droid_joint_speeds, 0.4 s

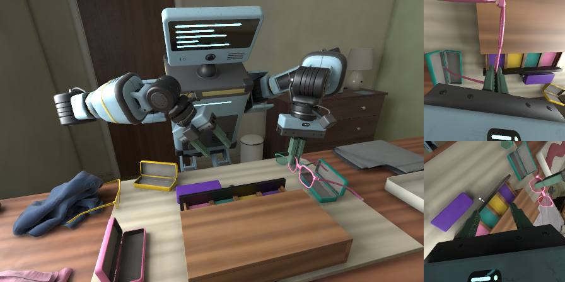R joints 132 41 -86 105 -62 65 -89, 494 -63 1017, -1 60 -80, 49 70 52, 66. L joints 147 28 -111 83 -62 79 37, 576 136 989, 2 -12 -99, -23 -97 12, 3. Torso joints 351. Base. Camera 1038 -188 1277, -90 19 -39, 22 97 -5

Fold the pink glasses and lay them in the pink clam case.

[-0.33, -0.04, 0.43, -0.18, 0.17, -0.21, -1.21, 0.40, 0.12, 0.18, 0.21, 0.64, 0.25, -0.47, 0.62, 0.97, 0.001, 0.000, 0.000, 0.000]
